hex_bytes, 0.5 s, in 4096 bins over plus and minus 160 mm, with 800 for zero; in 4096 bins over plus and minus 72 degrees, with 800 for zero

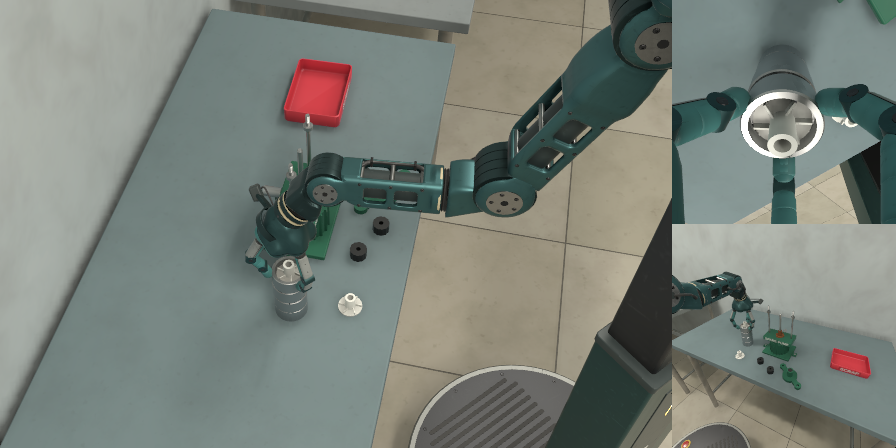R -82 1241 853, 1 100 0, 100 -1 8, 53, tips 0 -35 152, 29 17 152, -31 18 152. Base. Camera 1363, 0 79 61, 100 0 0

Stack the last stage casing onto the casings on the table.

80880483780580080299F8006DE85993B8A88766C28D9893800800800
